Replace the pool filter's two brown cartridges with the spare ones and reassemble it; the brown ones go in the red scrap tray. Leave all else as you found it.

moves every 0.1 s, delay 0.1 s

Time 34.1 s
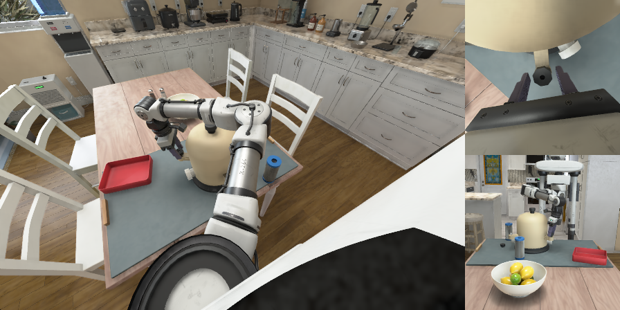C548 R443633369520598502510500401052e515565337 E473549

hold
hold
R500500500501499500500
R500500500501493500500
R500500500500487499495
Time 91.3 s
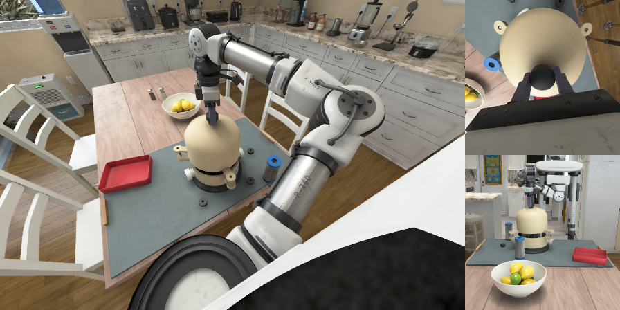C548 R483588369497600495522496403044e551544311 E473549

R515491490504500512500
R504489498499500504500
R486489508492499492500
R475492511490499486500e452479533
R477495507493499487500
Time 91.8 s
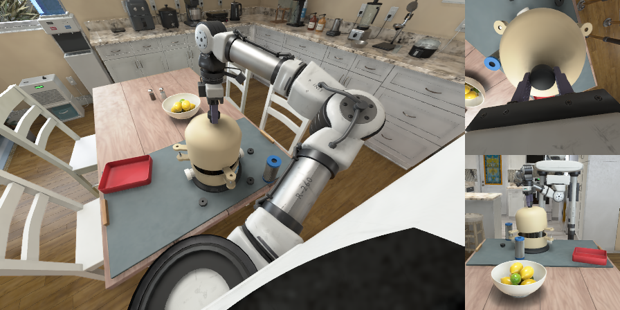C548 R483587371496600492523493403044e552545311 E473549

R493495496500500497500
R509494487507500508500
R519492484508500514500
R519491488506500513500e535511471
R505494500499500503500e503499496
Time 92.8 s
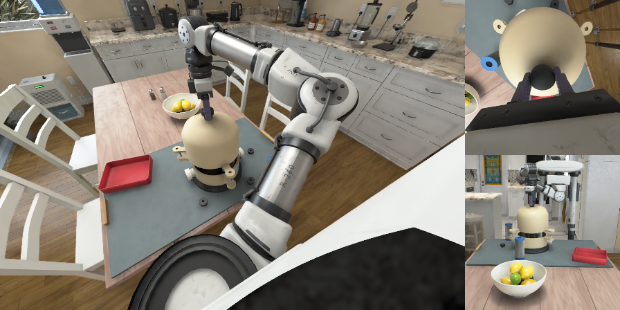C548 R479585372504599488522487403044e542541317 E473549

R513497490506500507500
hold
R499499500
hold
R501496499
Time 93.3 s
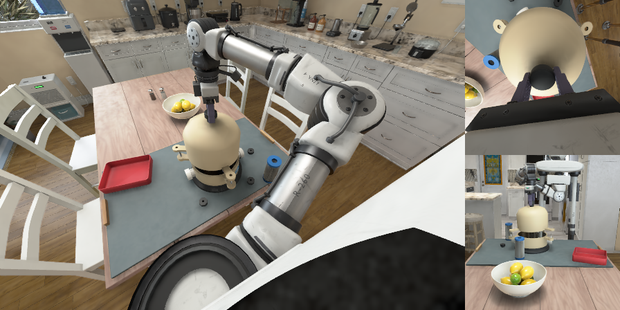C548 R482585369497600494523495403044e550542311 E473549

R499488498503500499500
R497477496506500497500e498493497
R497461496e494492500
R497450496
R493447492500498500500
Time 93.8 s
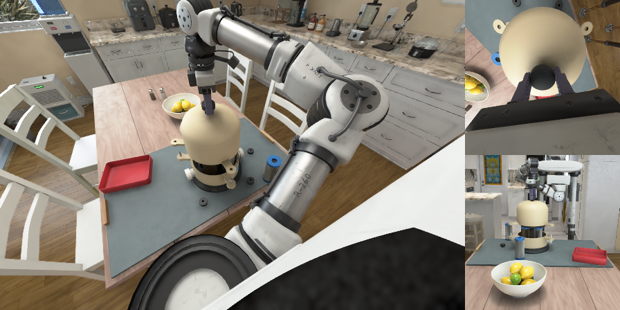C548 R481573368500600499523499403044e548539311 E473549

R485451484501496500500e485485502
R476463474501494500500e488493505
R469478466501492500500e489495505
R465493462500490500500e491495503
R463503460500489500500e491495503
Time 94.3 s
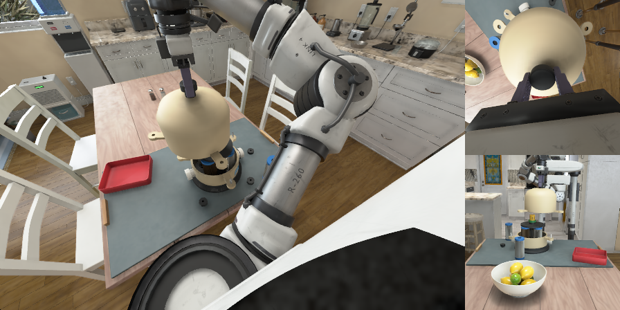C548 R470554355500600500533500406044e541533312 E473549

R463508460500490500500e490496504
R463510461500490500500e487497506
R464512461500490500500e485497507
R464515461500490500500e481505515
R466520463499490500500e478513522
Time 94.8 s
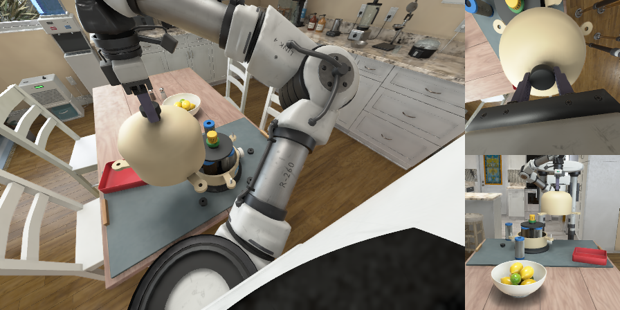C548 R450560333500600500550501413044e535531315 E473549

R468526467499490500500
R473534471500492500500
R477541475500493500500e485510512
R483546482500494500500e489512511
R489550489500495500500e493516511
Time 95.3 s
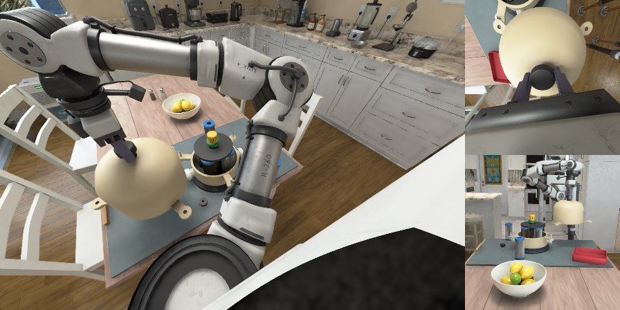C548 R435578317500600500563501423044e524537325 E473549

R495552495499497500500e497520511
R498553498499498500500e499522510
R500553499500498500500e499522509
R500551500500498499500e498521509
R500543500e497518508
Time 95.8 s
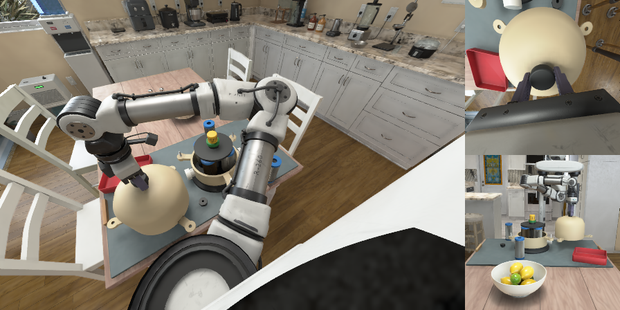C548 R433608315499600501567501426044e522548330 E473549

R500533500499499500500e498514505
R501522500
R501513500
hold
R500501500
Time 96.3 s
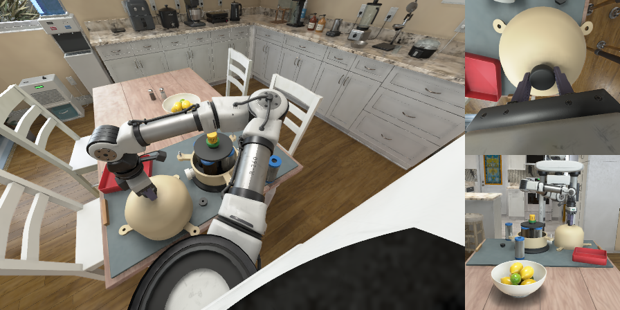C548 R433622315500600499568500427044e521556333 E473549

hold
hold
R500499500500500500500
hold
hold
hold
R500498500
hold
hold
hold
R500500500500500500521
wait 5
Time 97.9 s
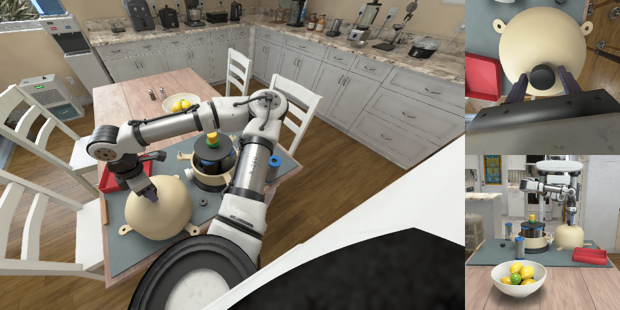C548 R433622315500600499568500427065e521556333 E473549

hold
hold
R500487500501500500500
R501473501
R507461507500502500500e511483491
R515457516500505500493e519483487
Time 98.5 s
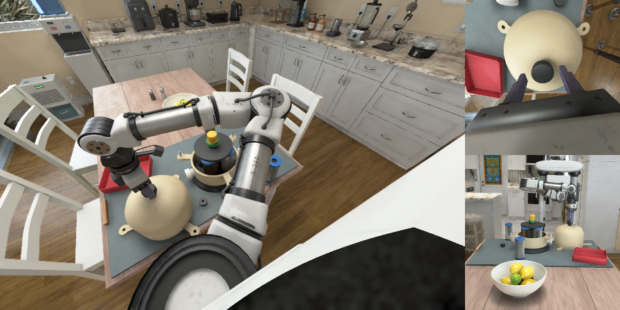C548 R433614315500600500568500427065e522553332 E473549

R525464526500508500500e528489484
R532475534500510500500e533496483
R536481539500511500500e533500482
R537483540500511499500e530500483
R537483539500511499500e525500484
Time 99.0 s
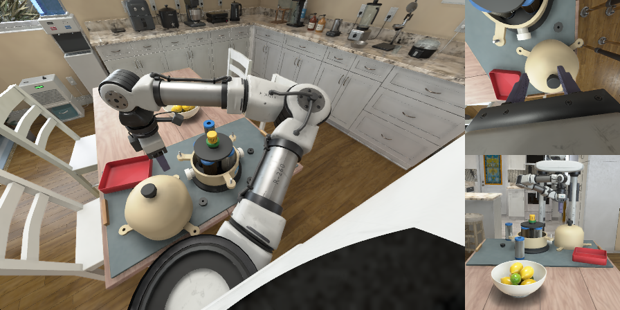C548 R448598332499600500555501416058e537548324 E473549

R537483539500512500500e522499484
R537483539500512500500e518498485
R537482539500511500500e514497488
R536482539500511499500e511497490
R536486539500511499500e507497493
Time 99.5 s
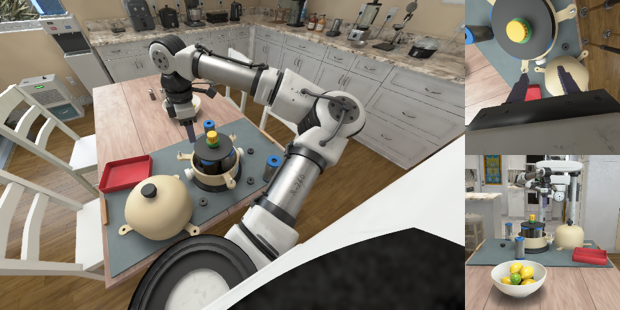C548 R468589354499600500536500407058e548548316 E473549

R532503535500510500500e507503495
R526520528501508500500e508511498
R515530516501505499500e507516501
R505530506e505515502
R500520501e503509501
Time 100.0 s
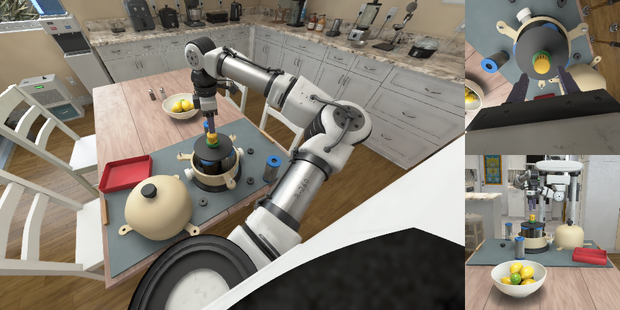C548 R481596368500600500522500402058e552552314 E473549

R499509500e501503500
hold
hold
hold
R500509500
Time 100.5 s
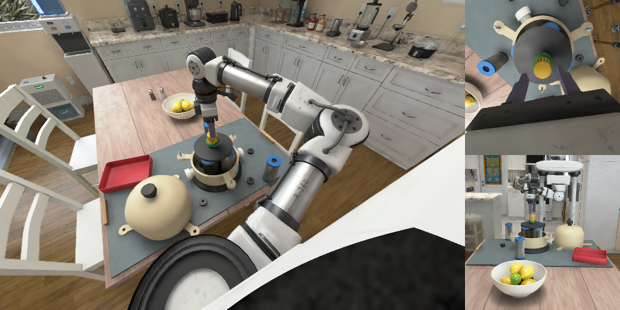C548 R481599368500600500522500402058e553554314 E473549

R500518500
R499522500
R499520500
R500512500
hold
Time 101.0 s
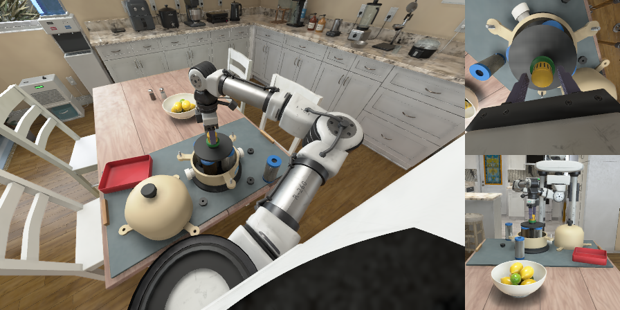C548 R481608368500600500522500402058e554559315 E473549

hold
R500500499500500500475
hold
hold
hold
hold
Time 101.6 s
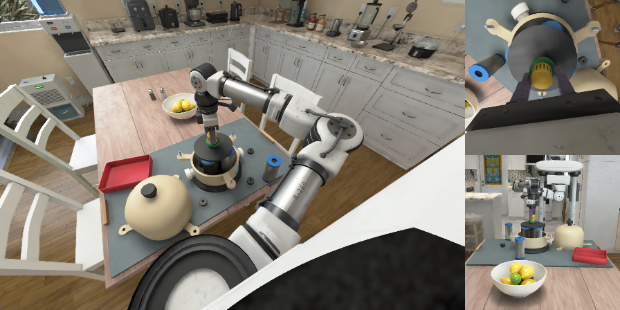C548 R481609368500600500522500402040e554559315 E473549

hold
R500499500
R500497500500500500494
R500495500e499494499
R500493500
R500493500
R500495500
